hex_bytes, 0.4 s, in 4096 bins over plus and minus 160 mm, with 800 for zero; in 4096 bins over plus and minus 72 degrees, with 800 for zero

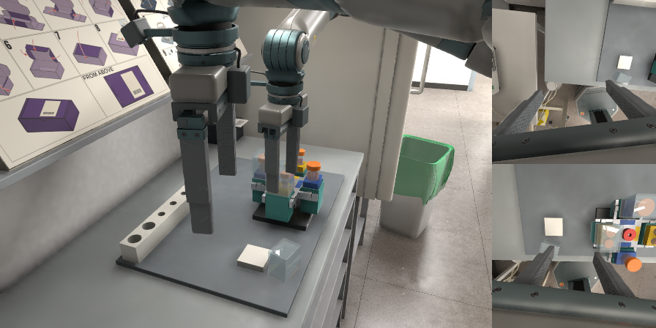R 67 391 713, 0 100 0, 51 0 86, 80. L -44 254 428, 0 100 0, 16 0 99, 128. Base. Camera 1484, -1 45 89, 100 2 0

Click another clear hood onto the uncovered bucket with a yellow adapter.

68958BAD97F68048925FF8007FB801800800800000800800800
